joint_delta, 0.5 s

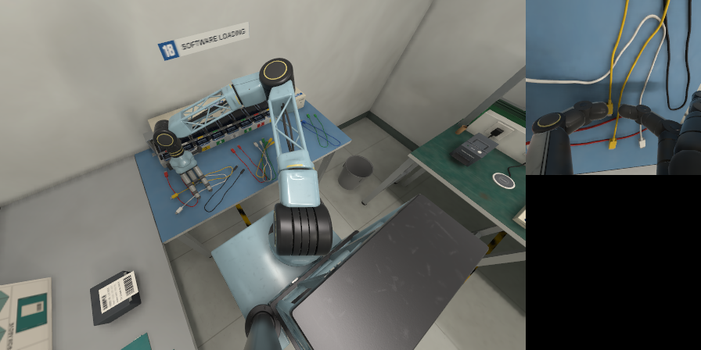R joints 35 76 76 113 -72 76 -111, 583 169 831, -19 -1 -98, -98 -7 19, 15, tips 0 -20 158, 30 125 157, 0 18 159, -30 125 157. Torso joints 494. Base. Camera -3 164 1631, 44 -31 -85, -57 -82 0

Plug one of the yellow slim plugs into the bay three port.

R501519484500476491500501t500500500i500500500m500500500r500500500 B500500500
